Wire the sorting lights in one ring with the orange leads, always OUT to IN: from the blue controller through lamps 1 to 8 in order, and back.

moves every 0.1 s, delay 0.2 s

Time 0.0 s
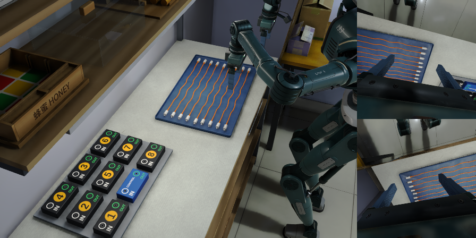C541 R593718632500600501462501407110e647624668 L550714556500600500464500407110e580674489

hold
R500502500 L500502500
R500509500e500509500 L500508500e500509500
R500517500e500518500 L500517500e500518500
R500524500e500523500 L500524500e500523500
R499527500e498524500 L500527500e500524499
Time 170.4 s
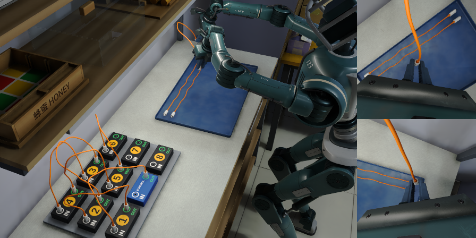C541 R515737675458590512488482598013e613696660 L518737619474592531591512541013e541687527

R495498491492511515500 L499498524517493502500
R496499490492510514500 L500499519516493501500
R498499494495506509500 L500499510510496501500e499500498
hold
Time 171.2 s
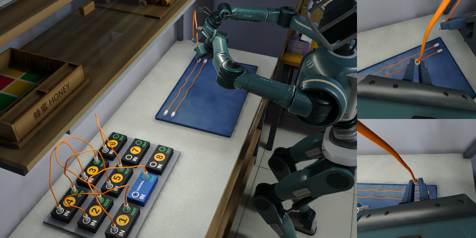C541 R511736671436576508512500599012e623701668 L517736634465576554584500554013e542690530

B500509507
B500516512
B499521516
B499526519
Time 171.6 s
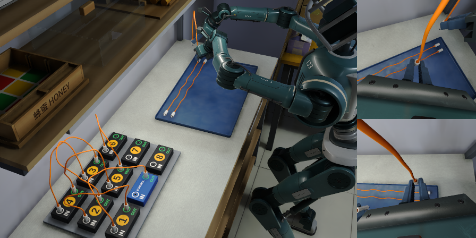C541 R510736668436576507511500599012e621701666 L516736632464577554584500555013e541690528

B499530523
B499533525
B499535527
B498536527
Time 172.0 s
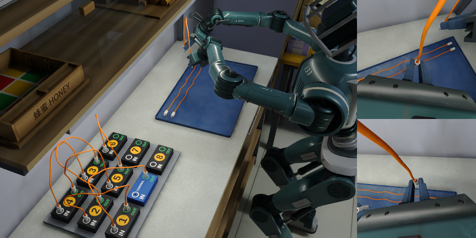C541 R501736654436576504506500600012e610701655 L508736618462577552581500559013e538690512

B498536527
B499534526
B499531524
B499527521
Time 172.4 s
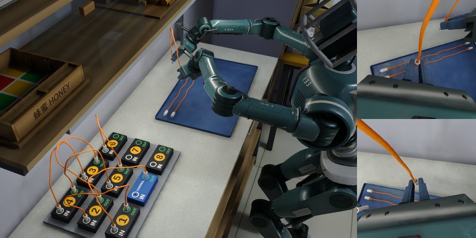C541 R485736624436576498497500600012e595701638 L496736589458576548575500566013e535690489

B499523518
B500518514
B500512509
hold
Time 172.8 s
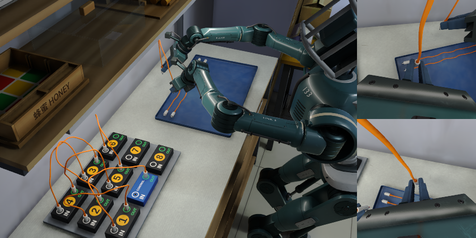C541 R475735602436576494491500600012e584701623 L488736568455576546571500570013e534690471

B500503503
B502507506
B504514511
B506521515
